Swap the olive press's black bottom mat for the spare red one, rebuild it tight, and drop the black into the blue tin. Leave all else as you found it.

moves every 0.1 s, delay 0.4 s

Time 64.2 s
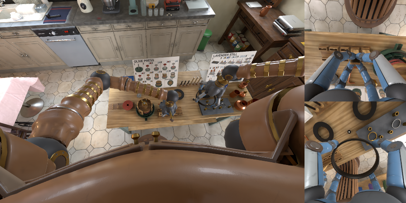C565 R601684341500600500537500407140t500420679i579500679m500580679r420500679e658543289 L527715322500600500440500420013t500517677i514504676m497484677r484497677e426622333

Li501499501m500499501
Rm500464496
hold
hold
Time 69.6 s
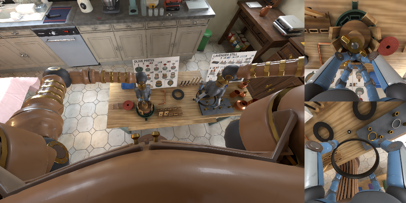C565 R602684341500600500537500407140t500421679i579500679m500580679r420500679e659543289 L480706350500600500437500422006t500513677i511503676m497487676r486497676e382607326

L503451498497499501500t499476482i468490475r533511474e505475511
L511455497495499502500
L521464494493499503500t499476482m509535472r533512474
L533482492492499504500
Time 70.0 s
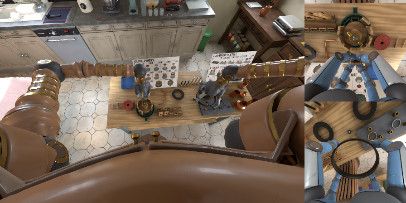C565 R602684341500600500537500407140t500421679i579500679m500580679r420500679e659543289 L480688351500600501437500423006t500513676i511503676m497487676r486497676e380599328

L541500490491499504500t499476482i468489475r533513474e549505521
L542516489491499503500t499476482i468488475m510535472r533514474e551512517
L539526489492499503500t499476482
L535532490493499503500t499476482
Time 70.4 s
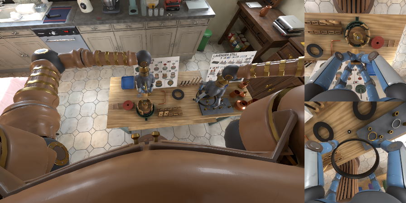C565 R602683341500600500537500407140t500421679i579500679m500580679r420500679e659543289 L486671349497600493438492422006t500513676i511503676m497487676r486497676e385590334

L531536491493498503500t498475482i468487475r533515474
L526540492493498503500t498475482m511535472e541525499
L521543494494499502500t498475482r533516474e537523497
L513544496497500501500t498475482i468486475e527522494
